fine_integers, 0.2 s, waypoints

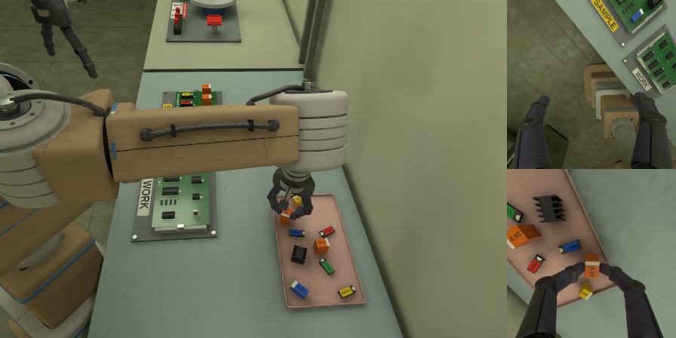R 398 -419 42, 0 0 -100, -18 98 0, 18, tips 0 -17 147, 0 17 147. L 310 147 274, 0 0 -100, 0 -100 0, 126, tips 0 75 146, 0 -74 147. Base. Camera -62 -591 724, 57 34 -74, 56 -83 5
39826,-41944,4200,-2850,31260,13,1784,0,-1695,14671,0,1749,14731,30993,14737,27427,-31410,2,23,12610,0,7456,14602,0,-7405,14655,0,0,0

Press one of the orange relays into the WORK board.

39823,-41946,4175,-2851,31264,13,53,0,48,13811,0,-858,13419,30997,14737,27425,-31418,3,18,12610,0,7457,14601,0,-7407,14654,-2,-33,4
